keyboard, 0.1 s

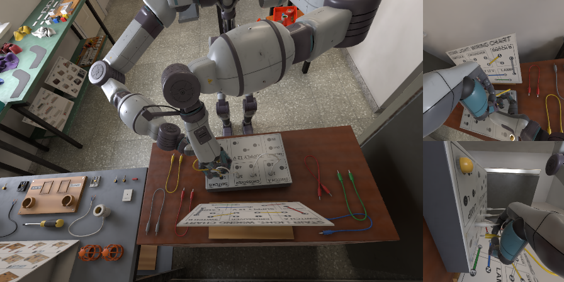R -71 700 244, 37 47 -80, 93 -23 29, 0, tips 23 43 132, 29 68 135, 9 56 78. L -109 548 263, -13 97 22, -50 -25 83, 0, tips 24 -49 134, 28 -65 136, 9 -56 79. Base. Camera 799, -14 86 49, 99 16 0

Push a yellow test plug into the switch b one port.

-
